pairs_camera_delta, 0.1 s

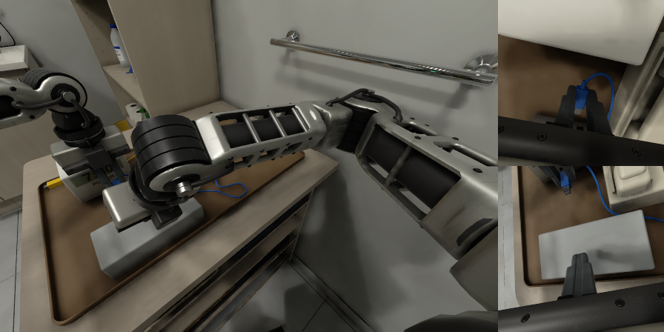R -181 85 343, -50 46 73, 68 -31 67, 0. L -306 38 443, 0 75 66, 74 -44 50, 16. Base. Camera 385, 0 -75 -66

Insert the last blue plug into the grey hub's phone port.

R: position x=+0 y=+12 z=+9 | L: position x=+17 y=+15 z=+0 rotation rx=+0.0 ry=-0.2 rz=-0.2 grip=-16
